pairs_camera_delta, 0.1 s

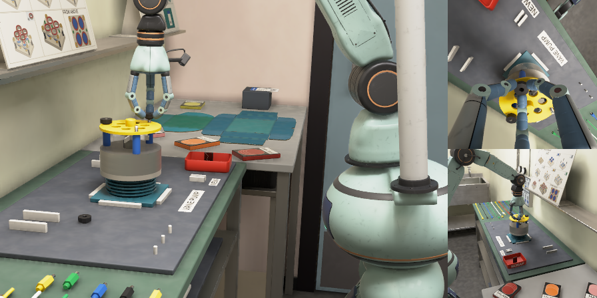R -167 -84 1414, -4 97 25, 10 25 -96, 20, tips 0 -19 146, 14 8 146, -16 9 146. Base. Camera 465, 3 -97 -24

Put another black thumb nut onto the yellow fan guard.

position x=+0 y=+1 z=+1 rotation rx=-1.1 ry=+25.5 rz=+6.5 grip=-15 thumb thumb_x=+0 thumb_y=+10 thumb_z=-4 index index_x=-13 index_y=-8 index_z=-7 middle middle_x=+13 middle_y=-8 middle_z=-7 | base forward=+0 left=+0 turn_left=+0.0
